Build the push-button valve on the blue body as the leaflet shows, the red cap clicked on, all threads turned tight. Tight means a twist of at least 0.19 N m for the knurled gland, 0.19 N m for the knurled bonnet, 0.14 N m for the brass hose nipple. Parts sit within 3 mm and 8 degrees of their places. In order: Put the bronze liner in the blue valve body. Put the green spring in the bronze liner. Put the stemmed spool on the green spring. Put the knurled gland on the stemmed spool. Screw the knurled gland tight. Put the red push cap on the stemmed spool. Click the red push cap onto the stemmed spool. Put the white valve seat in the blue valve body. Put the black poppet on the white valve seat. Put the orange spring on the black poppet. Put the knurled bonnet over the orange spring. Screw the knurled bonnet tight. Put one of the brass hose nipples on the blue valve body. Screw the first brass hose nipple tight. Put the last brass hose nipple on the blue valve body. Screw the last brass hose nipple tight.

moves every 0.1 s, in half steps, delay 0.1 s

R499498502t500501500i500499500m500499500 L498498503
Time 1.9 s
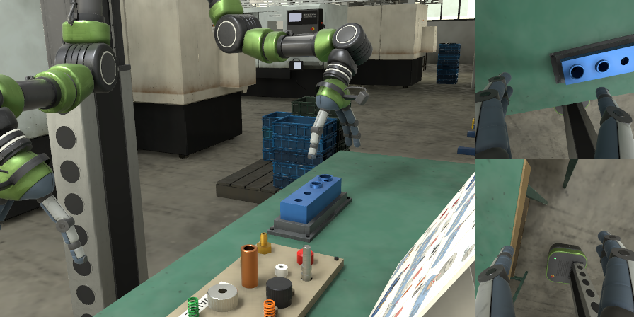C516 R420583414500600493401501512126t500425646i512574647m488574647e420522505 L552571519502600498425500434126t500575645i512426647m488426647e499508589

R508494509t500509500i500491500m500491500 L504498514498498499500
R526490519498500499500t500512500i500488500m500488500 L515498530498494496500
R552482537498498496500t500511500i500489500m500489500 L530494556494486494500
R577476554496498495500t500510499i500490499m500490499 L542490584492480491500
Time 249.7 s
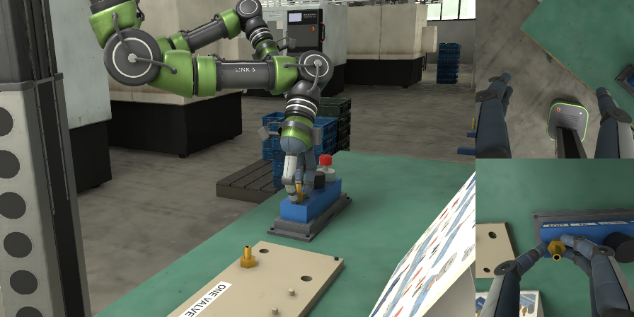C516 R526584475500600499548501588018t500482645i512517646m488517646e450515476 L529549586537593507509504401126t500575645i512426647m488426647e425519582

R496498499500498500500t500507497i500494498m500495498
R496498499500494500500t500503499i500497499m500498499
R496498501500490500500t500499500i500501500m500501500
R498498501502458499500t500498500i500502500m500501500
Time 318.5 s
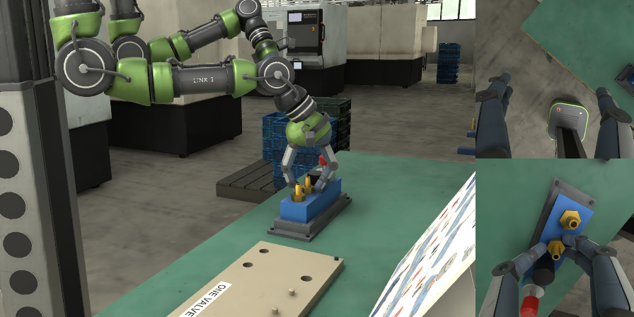C516 R533583486500600500400500502023t500479645i512519646m488519647e430519472 L529549586537593507509504401126t500575645i512426647m488426647e425519582

R497500499501544502500t500520492i500485495m500485494
R497500499501578502500t500523490i500484494m500483493
R495498498500604500500m500484494
R495498498499614498500t500520492i500487496m500486495
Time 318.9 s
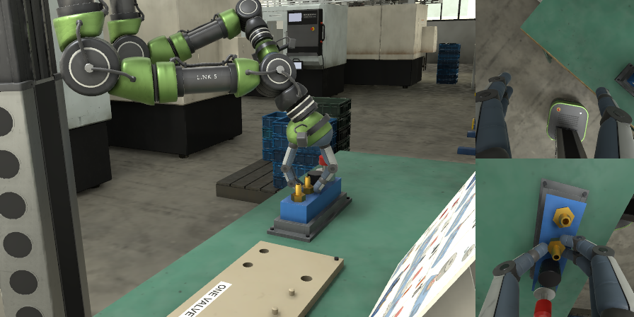C516 R533583486499600501408499538017t500482644i512516645m488516645e433519473 L529549586537593507509504401126t500575645i512426647m488426647e425519582

R495498498497616499500t500518492i500488496m500487495
R495498498498610501500t500517493i500489496
R497498499498578501500m500488496
R497498499t500516494i500490496
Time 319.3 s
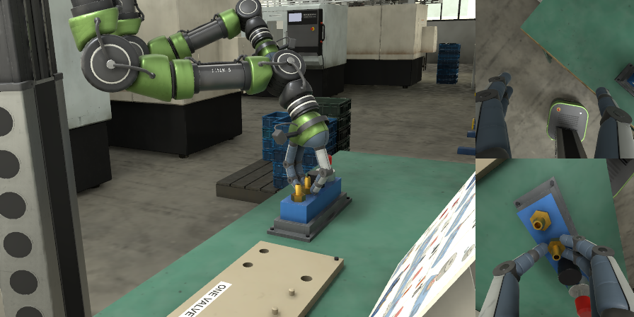C516 R533584486500600500449500586017t500482644i512516645m488516646e441517476 L529549586537593507509504401126t500575645i512426647m488426647e425519582

Rt500510497i500494498m500493498
R497498499500502500500
Ri500494498
R497498499
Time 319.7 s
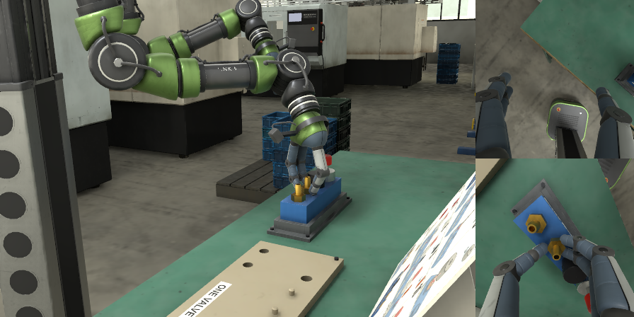C516 R533583486500600500454500589018t500481645i512517646m488517646e442517476 L529549586537593507509504401126t500575645i512426647m488426647e425519582

Rt500508497i500495498m500494498
R497498499500496500500t500503499i500498499m500498499
R497498499500488500500t500499500i500501500m500501500
R498498501500456500500t500498500i500502500m500502500
R498498501500420500500t500497500i500503500m500503500
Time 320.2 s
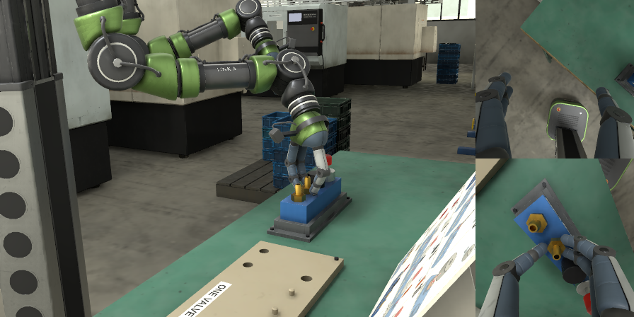C516 R533583486500600500446500584022t500480645i512518646m488518646e441517476 L529549586537593507509504401126t500575645i512426647m488426647e425519582

R498500501500396500500t500497500m500503500
R498498501501386497500
R500498500501386497500i500502500m500503500
R500498500501392497500i500502500
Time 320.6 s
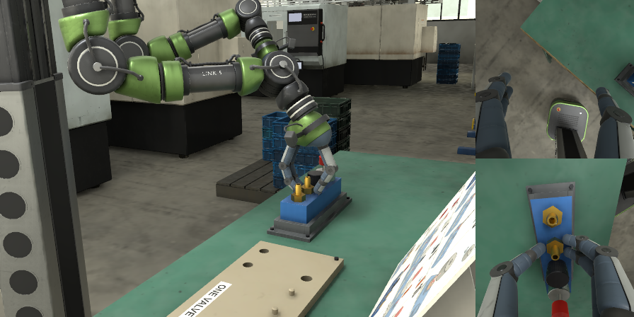C516 R533583486499600500406499534027t500477645i512521646m488521646e433519473 L529549586537593507509504401126t500575645i512426647m488426647e425519582

R502498499499424498500t500499501i500502501
Ri500502501
R499498498499488498500
hold
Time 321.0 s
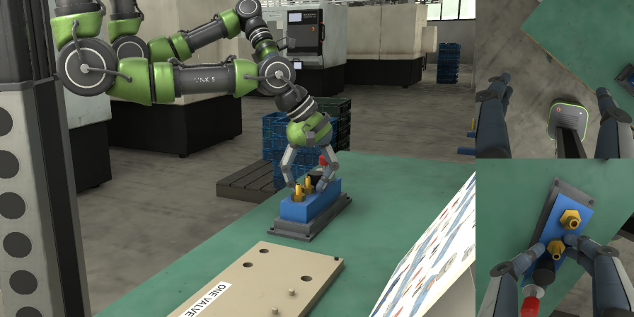C516 R533583486500600500400500501030t500476646i512523647m488523646e431519472 L529549586537593507509504401126t500575645i512426647m488426647e425519582

hold
Rt500505500i500496500m500497500
R498500501500502500500i500495500m500496500
R498500501500504500500i500495500
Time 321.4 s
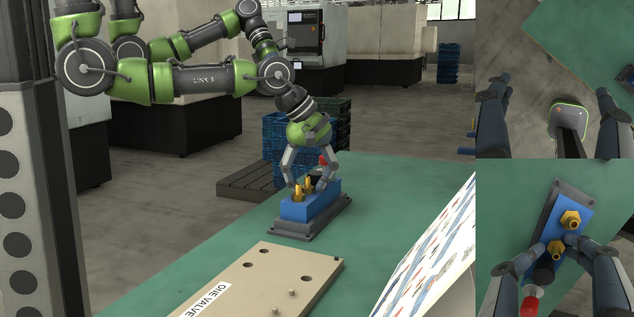C516 R533583486500600500400500501025t500479646i512521647m488521646e430519472 L529549586537593507509504401126t500575645i512426647m488426647e425519582

R498500501500512500500t500503499i500498500m500499500
R496498499501544502500t500510496i500494498m500495498
R495498498501578502500t500513495i500492497m500492498
R495498498500604500500m500493498
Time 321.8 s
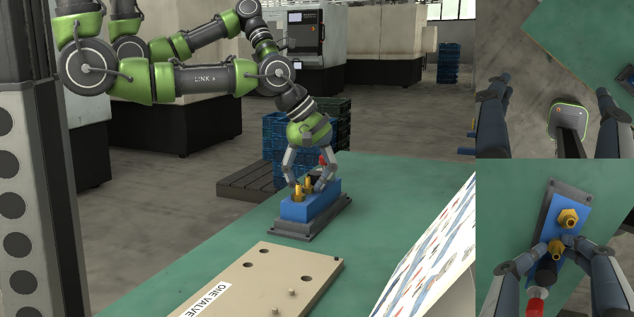C516 R533583486499600500403499523019t500481645i512516646m488518645e432519472 L529549586537593507509504401126t500575645i512426647m488426647e425519582

R497498499499614498500t500513495m500493498
R496498499497616499500
R497498499497610499500i500493498m500492498
R497498499498578501500
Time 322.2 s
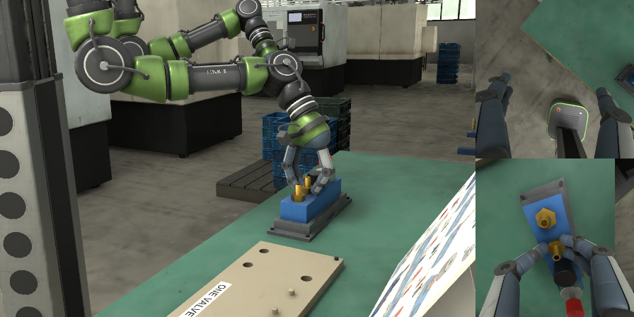C516 R533584486500600501439499579017t500482644i512516646m488518646e439518475 L529549586537593507509504401126t500575645i512426647m488426647e425519582

Rt500512496
Rt500507498i500496499m500494498
R498496501500502500500
Ri500497499m500495498
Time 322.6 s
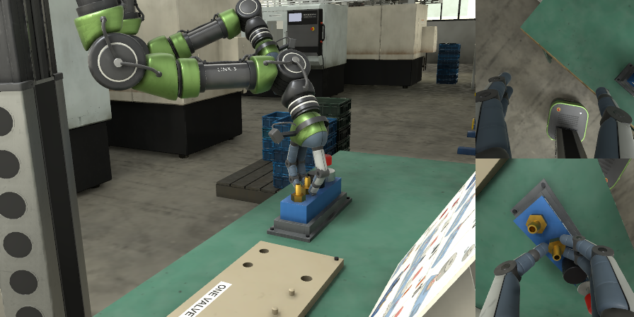C516 R533583486500600500453500588018t500482645i512516646m488518646e442517476 L529549586537593507509504401126t500575645i512426647m488426647e425519582

Rt500506498
Rm500496499
Ri500498499
hold
R500496500
Ri500497499
hold
Rt500507498i500496499m500494498
Rt500508498i500495499m500493498
Rt500509497i500494498m500492497
Rt500504499i500497499m500496499
R499496503500496500500t500499500i500500499m500500501
R499496503500474500500t500498500i500502500m500502500
R501498502500436500500t500497500i500503500m500503500
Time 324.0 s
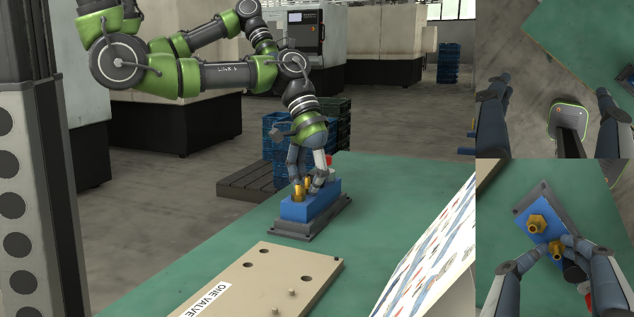C516 R533583486500600500452500588020t500481645i512517646m488519647e442517476 L529549586537593507509504401126t500575645i512426647m488426647e425519582

R498500501500406500500t500497499i500504500m500504499
R498500501500390500500m500502500
R498498501501386497500t500498500m500501500
R498498501501384497500t500498500i500502500m500501500
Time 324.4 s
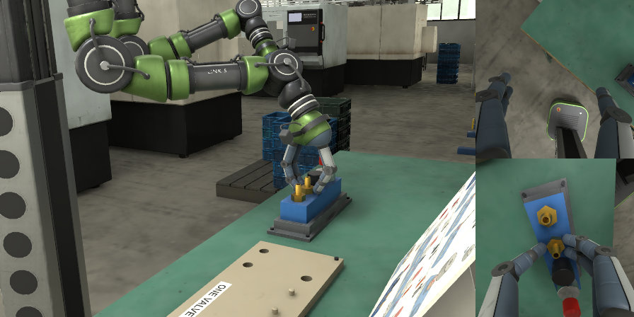C516 R533583486499600500413499550027t500478645i512521646m488522646e434519473 L529549586537593507509504401126t500575645i512426647m488426647e425519582

R499498498501406497500
R499498498499444498500
Rt500499501m500501501
R497500499499494498500
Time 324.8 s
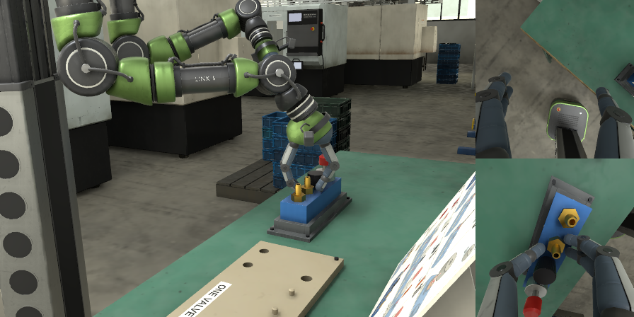C516 R533583486500600500400500503029t500476645i512523646m488523646e431519472 L529549586537593507509504401126t500575645i512426647m488426647e425519582

R497500499i500501500
hold
hold
hold
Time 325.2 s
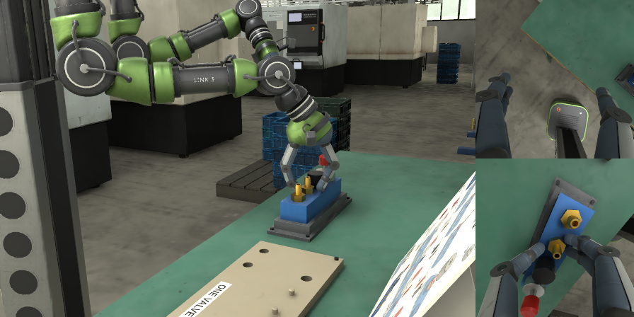C516 R533583486500600500400500500031t500476646i512524646m488524647e430519472 L529549586537593507509504401126t500575645i512426647m488426647e425519582

hold
R497500499
R496502499
hold
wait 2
